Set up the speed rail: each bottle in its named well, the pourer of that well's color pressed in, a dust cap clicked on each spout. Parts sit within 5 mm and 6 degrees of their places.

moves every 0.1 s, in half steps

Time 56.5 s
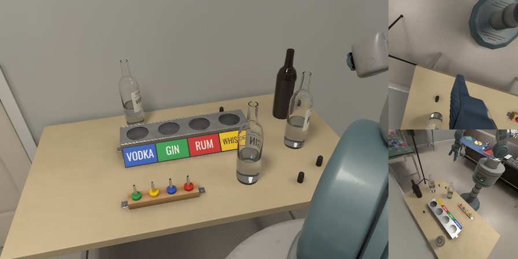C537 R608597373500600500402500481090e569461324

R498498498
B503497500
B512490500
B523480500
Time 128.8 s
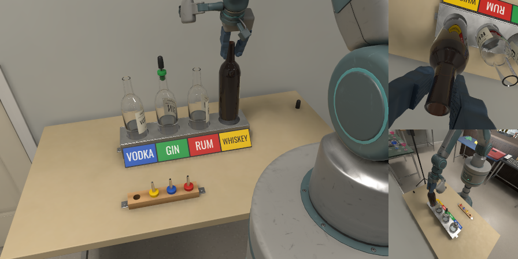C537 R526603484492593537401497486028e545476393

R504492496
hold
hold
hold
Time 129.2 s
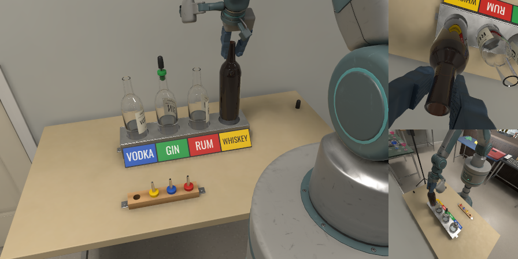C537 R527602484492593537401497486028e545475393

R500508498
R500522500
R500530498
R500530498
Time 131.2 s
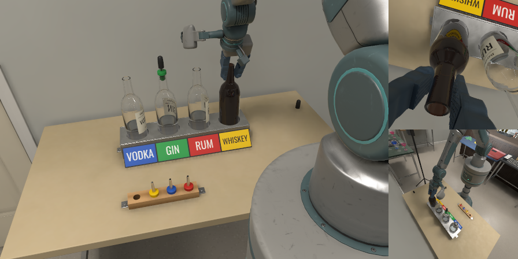C537 R526622484493593537401498486028e543486402

hold
hold
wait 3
R500498498500500500510
R500498498500500500508
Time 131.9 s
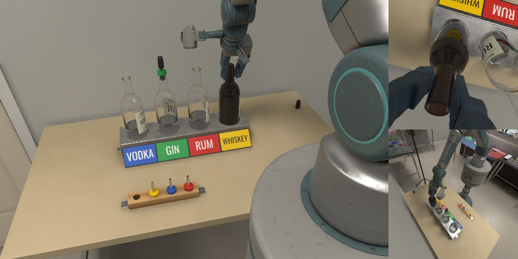C537 R526622484493593537401498486028e543486402

hold
hold
R500498496500500500514
R498498496
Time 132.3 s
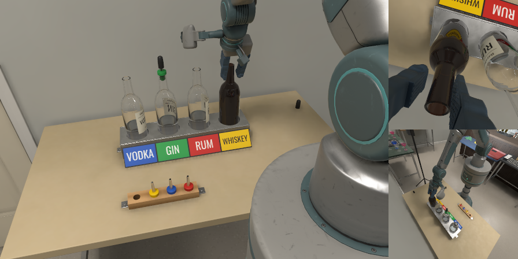C537 R526621484493593537401498486036e543487402

R497496494
R500484476
R505468450500500500474
R499466426500498500500
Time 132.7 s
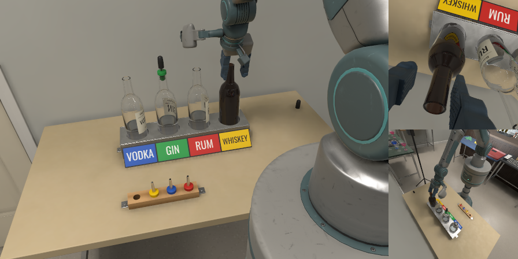C537 R526619480493593537401498486048e543482399

R489482408500496500500
R471512407498492500500
R456540413496490502500
R450554417496488502500
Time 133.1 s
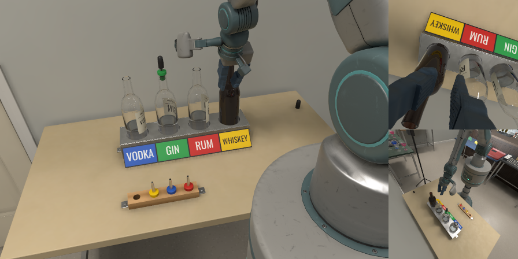C537 R522619463491593536402497482024e539477393

R450556415496488500500
R451554411496488500500
R448554412498488500500
R450556415498486500500
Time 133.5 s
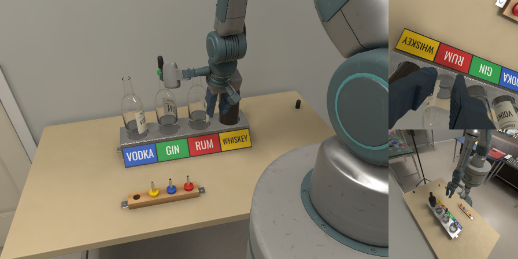C537 R510633443488594532404497472024e529482394

R452556415496486502500
R452554415496484502500
R452554415496482502500
R454556415496482502500
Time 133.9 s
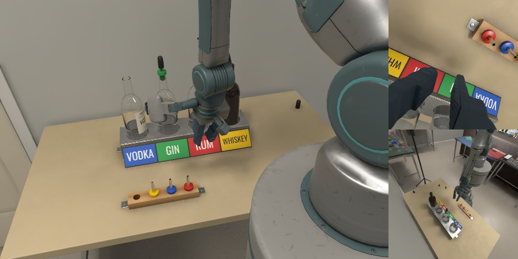C537 R500645425484594529408496461024e516490395

R456554419496484502500
R461546430498484500500
R471534445498488500500
R485518468498492502500
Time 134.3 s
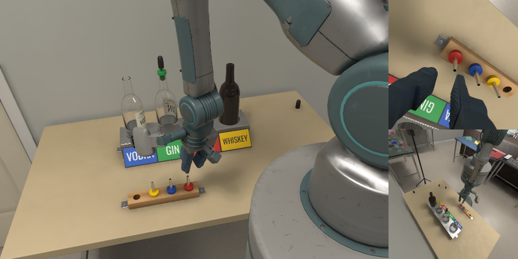C537 R491655412482595526412496452024e503499393

hold
hold
hold
hold
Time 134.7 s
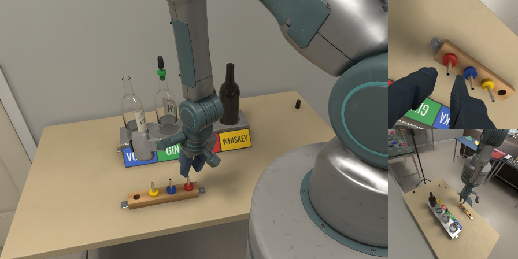C537 R490657409481595524413495450024e503500393

hold
R500516504500502500500
R497536510
R497546510500502500500
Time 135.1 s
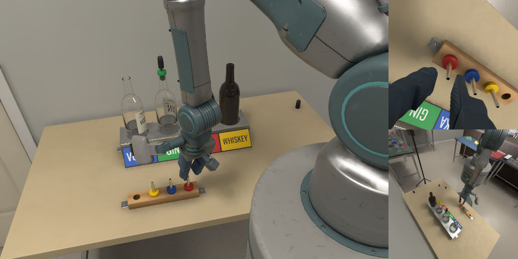C537 R489662411481595524413495451024e501504394

R499546506
R502538500
R504530498500502500492
R504514500
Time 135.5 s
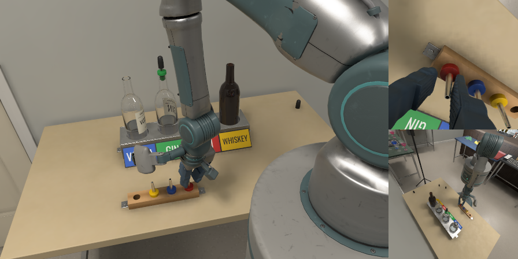C537 R490670411482595524412495452024e499513397

R506504501
hold
hold
hold
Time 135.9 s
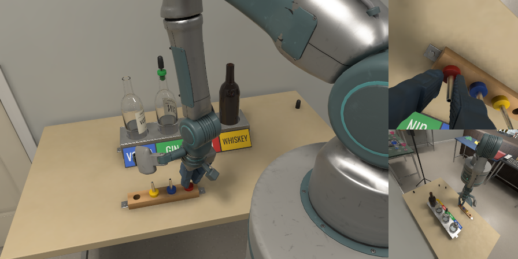C537 R490670412481595524412495452016e499514398

R502496498502500500484
hold
hold
hold
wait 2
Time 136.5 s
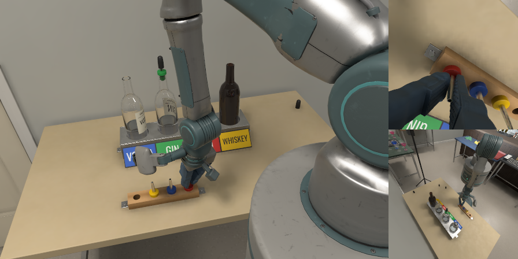C537 R490670412481595525412495452007e499514398

R502478500
R502456500
R502442500
R502438502
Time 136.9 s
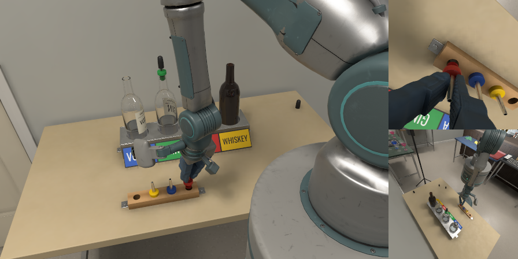C537 R490663412481595525412495452007e501507396

R505434513498502500500
R505430527500504500500
R510422545500508500500
R512414559500512500500
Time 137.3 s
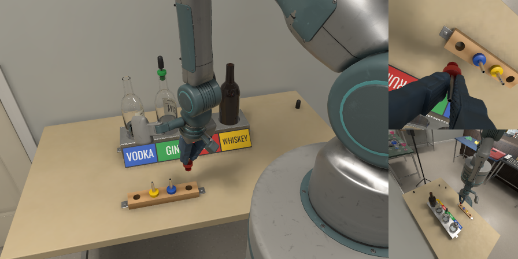C537 R491650416482595525411495454007e509492392

R511410567500512500500
R511412567500510500500
R512412565500510500500
R512412565500510500500
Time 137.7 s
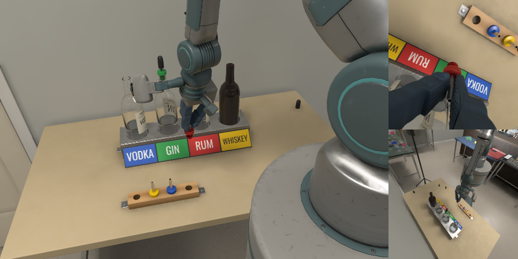C537 R493630432484595526407495463007e520479386

R512414565502510500500
R514418564502508500500
R516418566500508500500
R515418572500510500500
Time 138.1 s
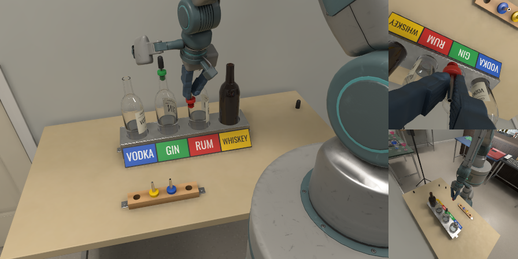C537 R495614444485595527405495468007e529471382

R514424578500510498500
R516430584502510498500
R515444592502510500500
R516458598502510500500
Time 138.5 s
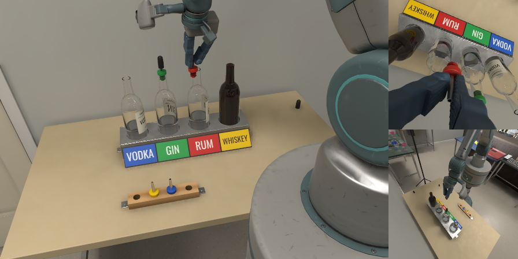C537 R499597464488595528403495476007e533470383

R515480588500508500500
R513496572502506500500
R508502541
R505500513502502500500
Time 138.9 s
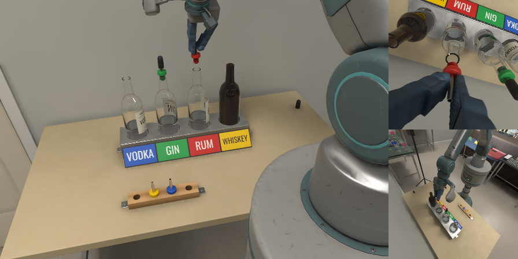C537 R501596480489595529402495480007e534476390

hold
hold
R500514498
R500528498
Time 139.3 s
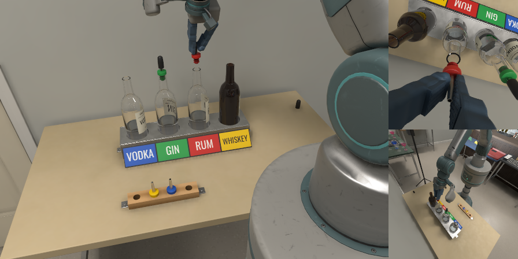C537 R501597480490595529402495481007e534476391

R500532498
R502526498
R502524498
R502524498
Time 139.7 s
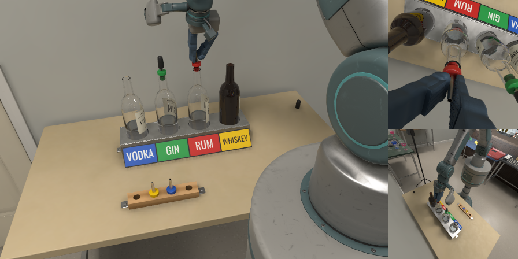C537 R501603480490595529402495481007e533479393

R502526496
R503526494
R503526494
R503534494
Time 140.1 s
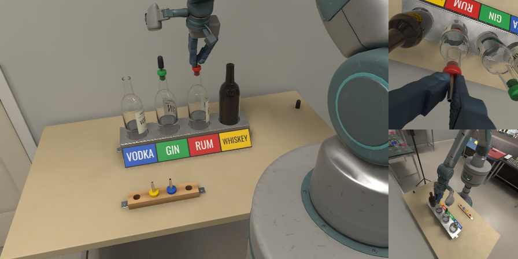C537 R501606480489595529402495481007e532481395

R503536494
R503532494
R502516496
R502498496
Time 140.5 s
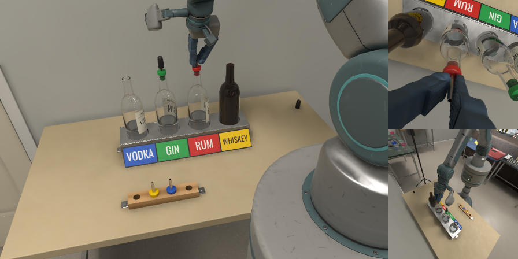C537 R501606480489595529402495481007e532481395

R502494496
hold
R502494496
hold
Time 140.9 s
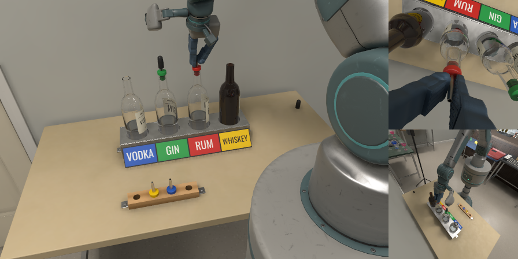C537 R501606480489595529402495481007e532481394

R502494498500500500510
R502494498500500500509
hold
hold
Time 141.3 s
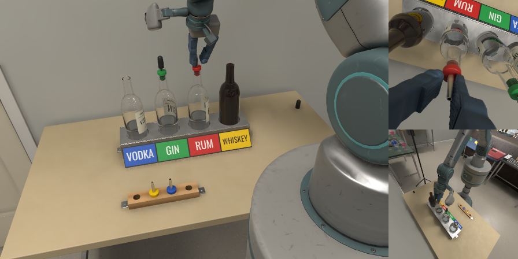C537 R501606480489595529402495481016e532480394

R500498496500500500508
R498494496
R499490492
R503480470
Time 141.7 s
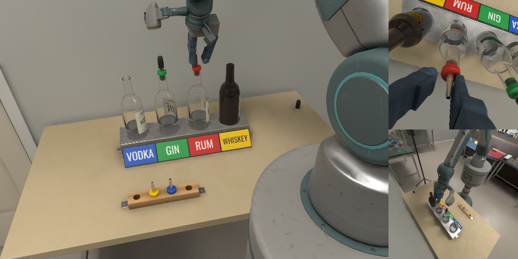C537 R501605480490595529402495481024e532480394

R508474442500498500500
R504482418500494500500
R495504405500492500500
R481534406500490500500
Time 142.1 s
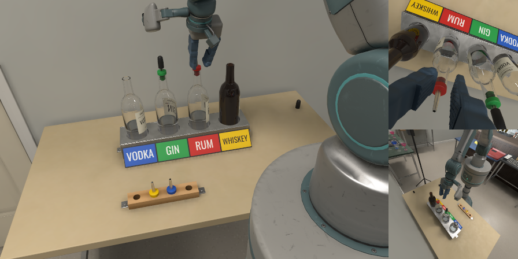C537 R501603464488595529403495477024e533472385

R471556413500488500500
R466568416498486500500
R468570418498484500500
R470572419500486502500
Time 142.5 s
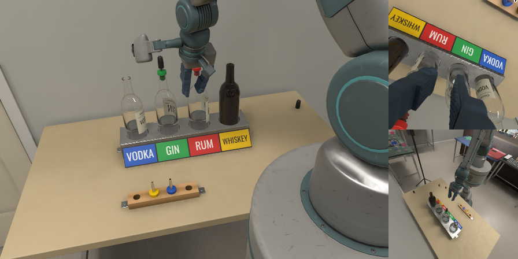C537 R494617446486595528406495468024e526474384

R468574418500486502500
R468574418500484500500
R468574420502484500500
R468574420502484500500
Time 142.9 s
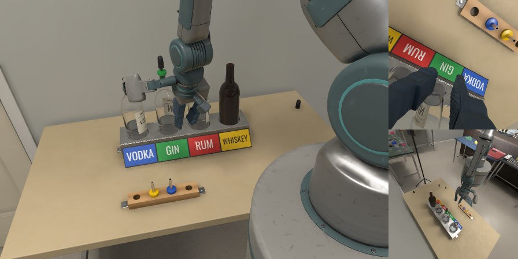C537 R487633430483595527410495457024e515482387

R468574420500484502500
R470576421500482502500
R473574425500482502500
R478562436500486500500
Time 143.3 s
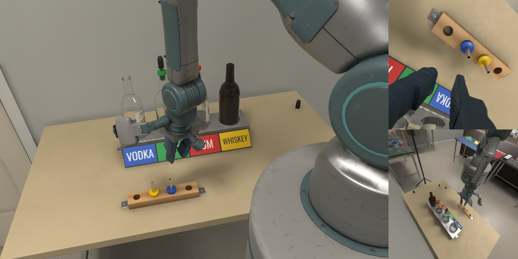C537 R480650414479595525416496446024e501495388

R483544452500490502500
R493522473500494502500
hold
R502498498
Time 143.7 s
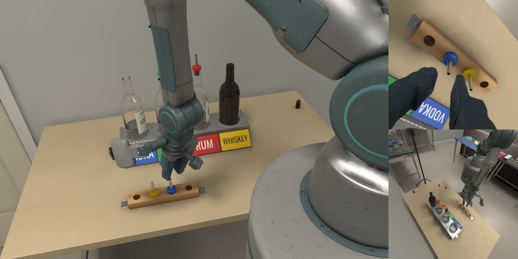C537 R478657407478594524419495442024e496501387

hold
hold
hold
R500516504
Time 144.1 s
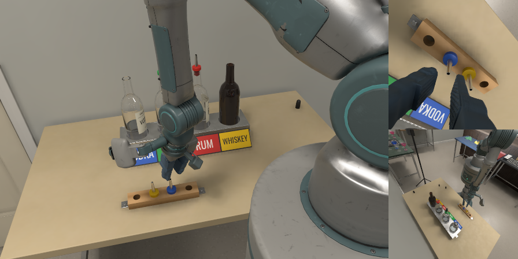C537 R477657407477594524419495442024e496501387

R497536508
R497546508500502500500
R498544504
R500538500
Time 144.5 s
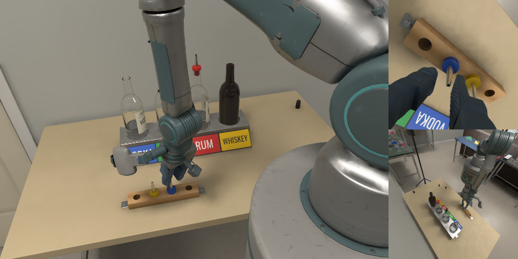C537 R477665409478595524418495443024e493510390

R502530498500500500492
R504516500
R506504503
R506496503
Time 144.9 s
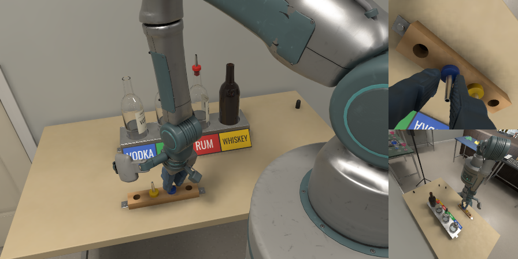C537 R477670409478595524418495443016e492514392

hold
hold
R502498498500500500485
hold
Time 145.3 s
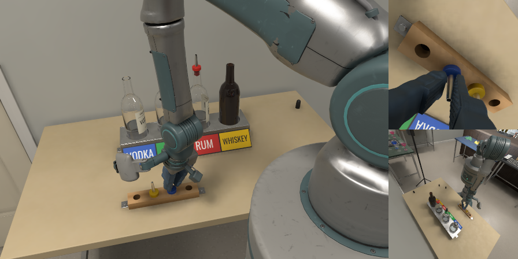C537 R477670409478595524418495443008e492514392

hold
hold
hold
hold
R500476498
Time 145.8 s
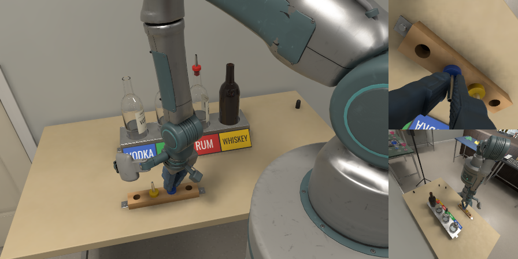C537 R477670409478595524418495443007e492514392

R500454498
R502442500
R502440502
R495436512
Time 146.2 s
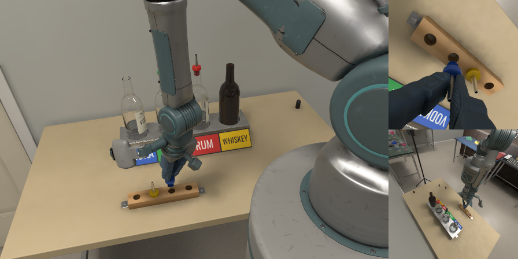C537 R477658410478595524418495443007e496504389

R487430525500502500500
R480422540500504500500
R475414552500504500500
R470410557500504500500
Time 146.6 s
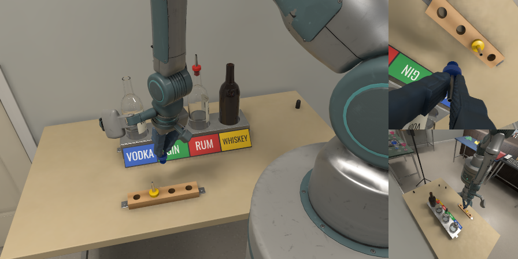C537 R473644418478595524417495444006e502490384

R470410559500504500500
R470410559
R470410559500502500500
R470412559502504500500
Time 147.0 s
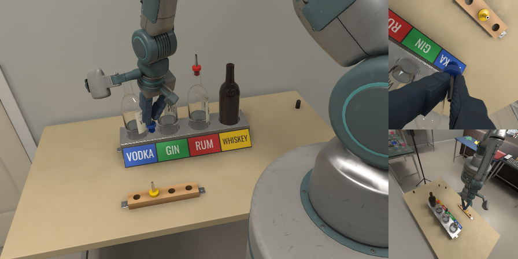C537 R466625431479595524416495446006e509480380

R470412561502504500500
R470414563
R467418565500504500500
R465424571
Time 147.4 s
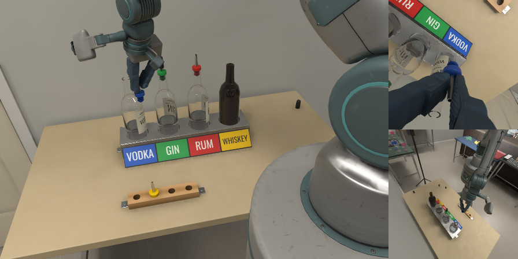C537 R458605446480595525414495449006e513476378

R460432576
R458446582502502502500
R457460584502504502500
R462482575
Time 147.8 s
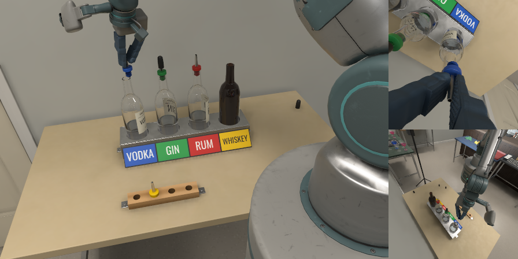C537 R448595464480595525413495451006e511481383

R470498559502502500500
R485504533
hold
hold
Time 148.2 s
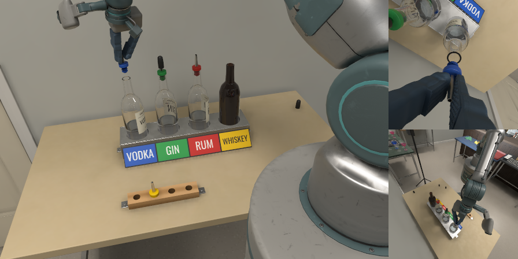C537 R445596471481595526413495451006e509488387

hold
R502514498
R500530498498502500500
R500534498
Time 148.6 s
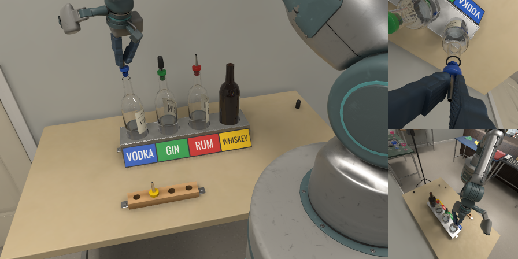C537 R445600470481595525412495452006e508489388

R500526498
R502526496
R504528496
R504528496
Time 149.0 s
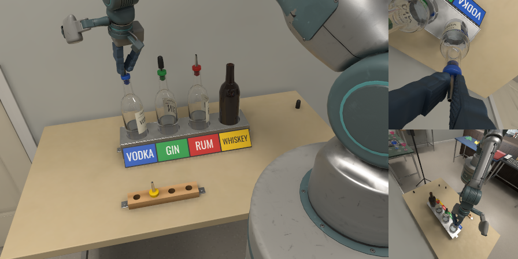C537 R445606470481595525412495452006e506492390

R504524496
R505532494
R505540494
R505544494
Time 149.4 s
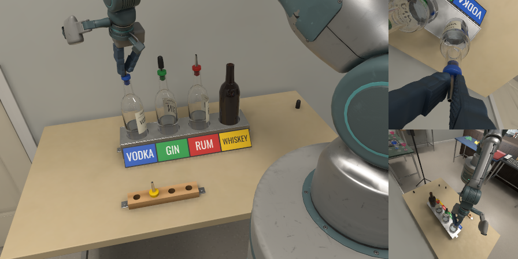C537 R445606470480594526413495452006e506493391

R505542494
R504532496
R504518496
R504506498
